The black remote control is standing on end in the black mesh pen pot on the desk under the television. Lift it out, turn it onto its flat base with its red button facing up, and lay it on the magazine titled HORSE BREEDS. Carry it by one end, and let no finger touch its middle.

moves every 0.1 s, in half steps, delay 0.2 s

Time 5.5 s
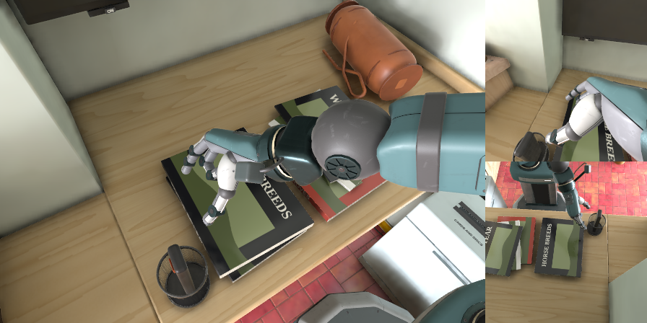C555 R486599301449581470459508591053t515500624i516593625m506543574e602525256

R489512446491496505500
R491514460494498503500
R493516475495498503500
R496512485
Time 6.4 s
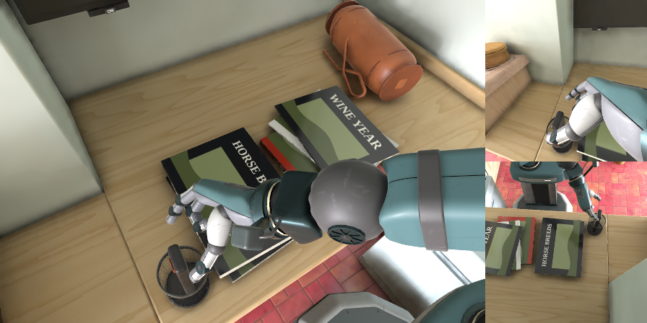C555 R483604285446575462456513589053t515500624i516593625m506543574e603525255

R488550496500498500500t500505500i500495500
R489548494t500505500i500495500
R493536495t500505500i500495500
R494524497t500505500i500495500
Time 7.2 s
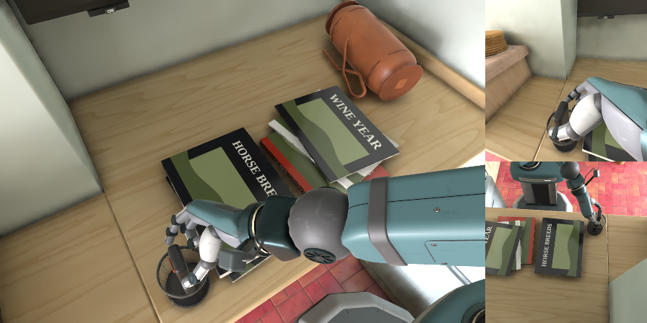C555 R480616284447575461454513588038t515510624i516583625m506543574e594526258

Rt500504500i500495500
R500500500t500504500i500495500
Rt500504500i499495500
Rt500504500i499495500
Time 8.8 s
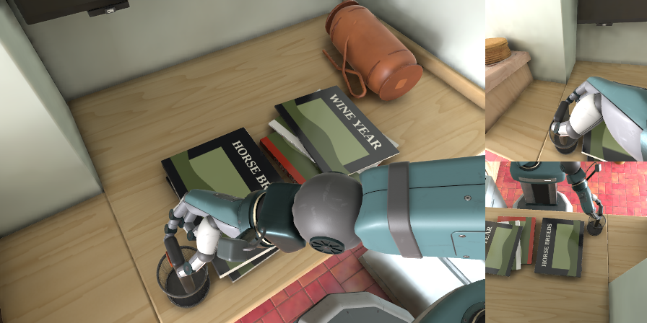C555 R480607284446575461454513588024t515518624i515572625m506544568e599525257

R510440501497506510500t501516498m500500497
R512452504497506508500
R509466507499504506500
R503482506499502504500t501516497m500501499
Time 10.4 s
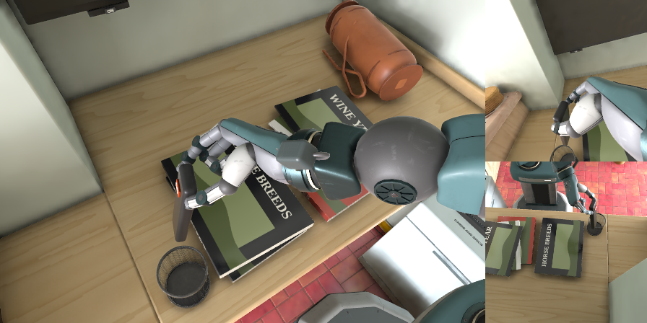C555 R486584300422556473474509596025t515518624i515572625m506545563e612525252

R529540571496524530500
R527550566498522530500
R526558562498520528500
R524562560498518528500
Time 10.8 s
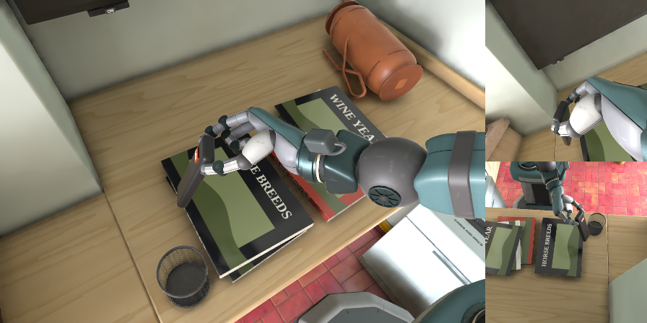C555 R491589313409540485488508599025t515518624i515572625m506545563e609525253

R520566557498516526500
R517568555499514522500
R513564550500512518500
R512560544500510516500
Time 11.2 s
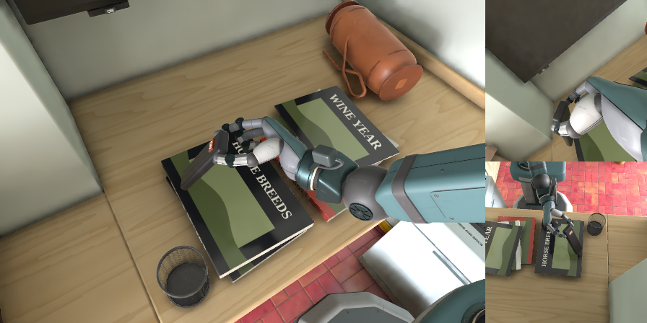C555 R495601326402521498499508600025t515518624i515572625m506545563e595526263

R514550532501508508500
R516542518502506500500
R519528507501504492500
R518520500502502486500
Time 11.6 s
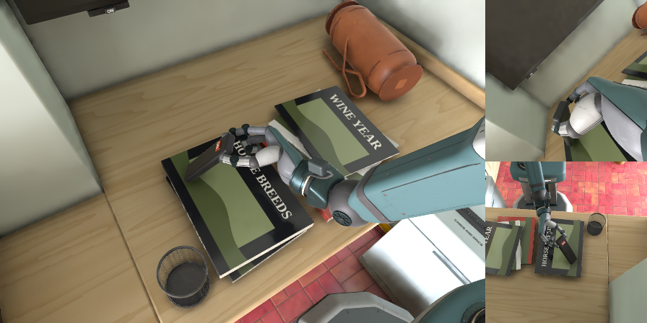C555 R497614335401511505506509599025t515518624i515572625m506545563e581532276

R521518497502500484500
R521520495502500482500
R521520495500500482500
R521522495501500480500
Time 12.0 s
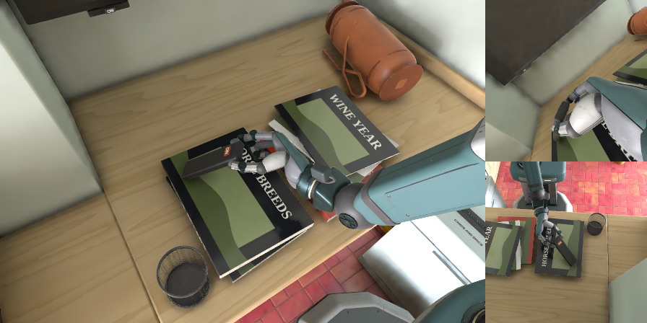C555 R502620335402520506508506599025t515518624i516572625m506545563e580532277

R519524497502498482500
R517524496502498482500
R517526496500498482500
R516526498502498482500
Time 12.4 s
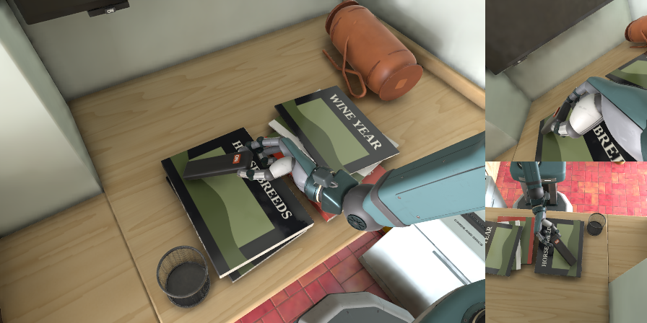C555 R506626334406532506508504600025t515518624i516572625m506545563e583531276

R514528500502498482500
R512528502503496480500
R510528501503496480500
R508528503502496482500
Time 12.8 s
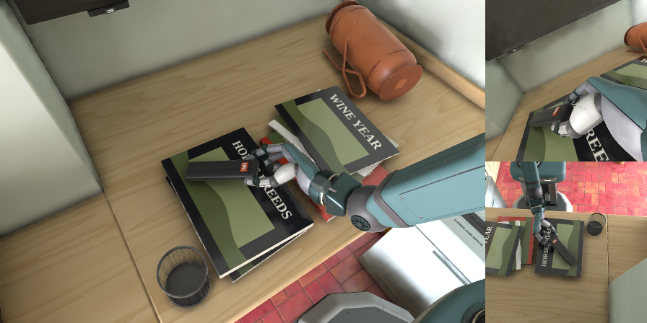C555 R509632334410544505507501600025t515518624i516572625m506545563e583531276

R507528505500496484500
R505526505502496484500
R503522505502496486500
R503518505502496488500
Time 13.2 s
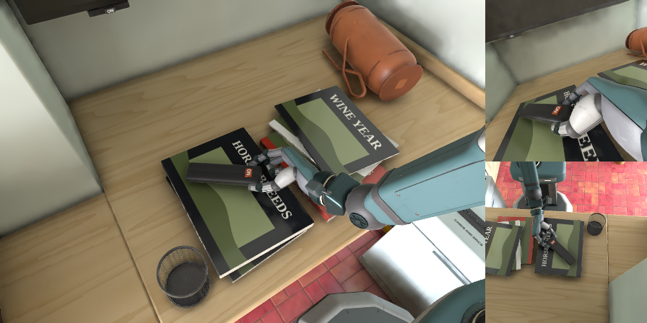C555 R511638334416555504504499600025t515518624i516572625m506545563e582532278

R501514504501498490500
R501512504501498492500
hold
hold
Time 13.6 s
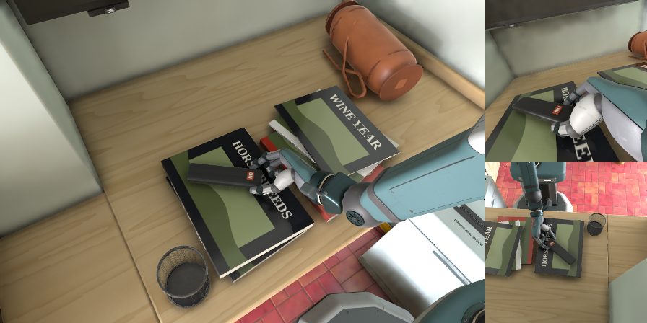C555 R512642335421561503501497600025t516518624i516572625m506545563e581533279

hold
Rt499508499i500492499
Rt499500500i500500501
R502502500t500498500i500502500
Rt500496500i500504500
R500500500t499490500i500511500m500499503
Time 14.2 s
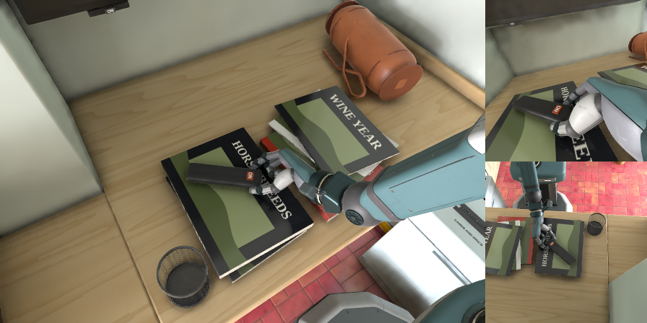C555 R512642335421562503501497600026t517517624i516572625m506545563e581533280

R500496500t498482499i500519499m500500506
R504490501t497481499i500514500m500500506
R508482499t498490500m500500506
R514468500500502500500t499500500m500500505
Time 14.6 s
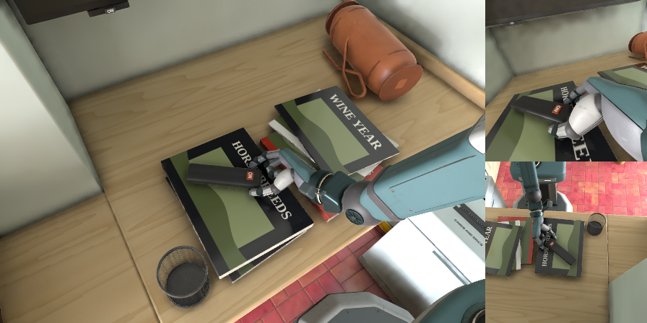C555 R512642335422562502501497600040t517509625i516583626m506544565e581533279

R518456499500502498500t500505500m500499505
R524444499502502498500m500500503
R529438498502504498500t500502500
R526440500
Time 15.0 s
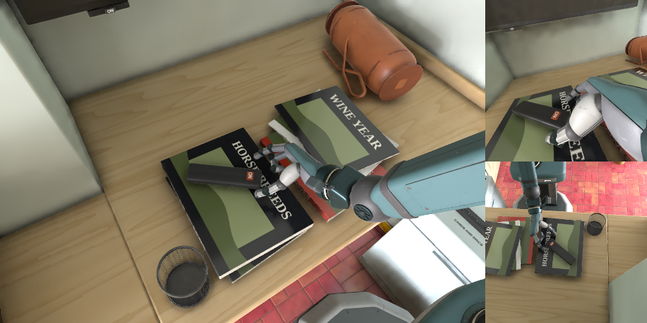C555 R515636335422562503502497600051t515501624i516591626m506544572e587530274

R522448499500504498500
R518462500
R512474500
R506486501
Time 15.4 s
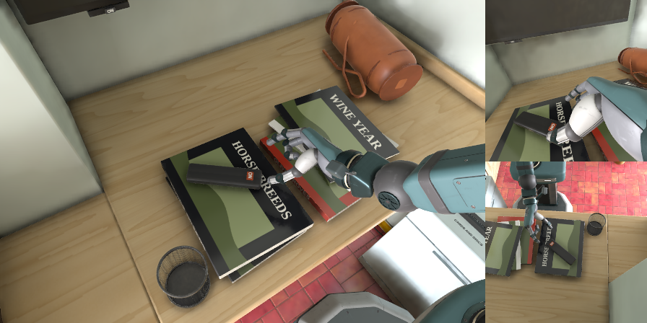C555 R520623335423563506504496600049t515503624i516591626m506544574e599526262

hold
hold
R500500500
hold
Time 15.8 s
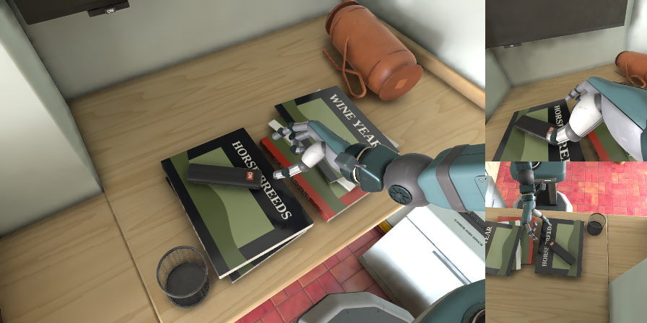C555 R522620335423563507505496600049t515503624i516591626m506544574e603525258

hold
hold
hold
hold
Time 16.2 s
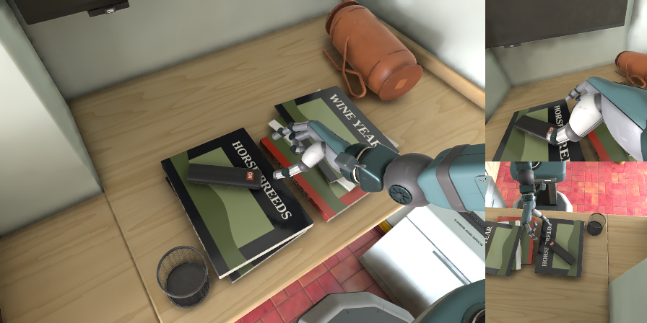C555 R522620335423563507505496600049t515503624i516591626m506544574e603525258

hold
hold
hold
hold
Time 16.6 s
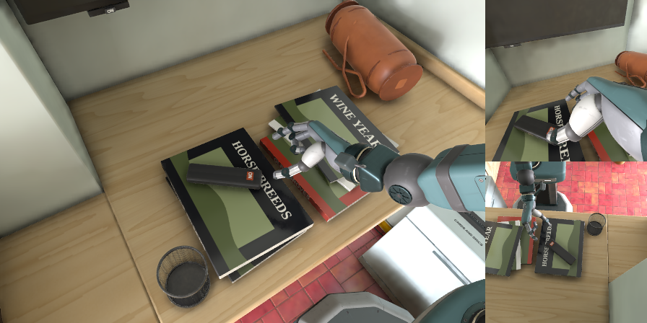C555 R522620335423563507505496600049t515503624i516591626m506544574e603525258

done
